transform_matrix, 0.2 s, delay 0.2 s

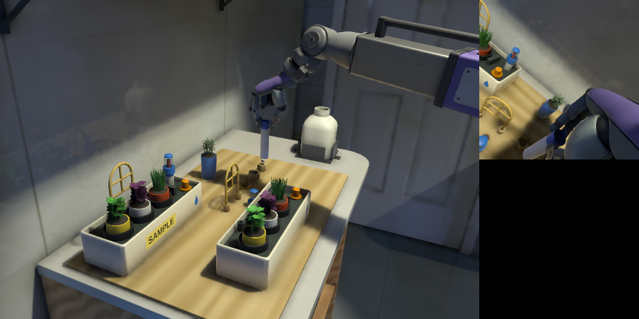R 789 8 201, 0 -1 -100, 96 28 0, 14, tips 15 34 121, 23 62 122, 6 63 122, -8 28 66, -17 31 57. Camera 230 766 519, 59 -70 -41, -75 -66 3
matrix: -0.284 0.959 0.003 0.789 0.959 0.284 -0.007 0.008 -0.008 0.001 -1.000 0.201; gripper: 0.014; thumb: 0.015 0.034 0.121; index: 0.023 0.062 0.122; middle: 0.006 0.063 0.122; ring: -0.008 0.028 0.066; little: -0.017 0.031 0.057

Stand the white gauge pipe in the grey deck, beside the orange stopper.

matrix: -0.284 0.959 0.001 0.707 0.959 0.284 -0.001 0.065 -0.001 0.001 -1.000 0.201; gripper: 0.000; thumb: 0.016 0.046 0.117; index: 0.022 0.056 0.121; middle: 0.005 0.055 0.119; ring: -0.009 0.029 0.063
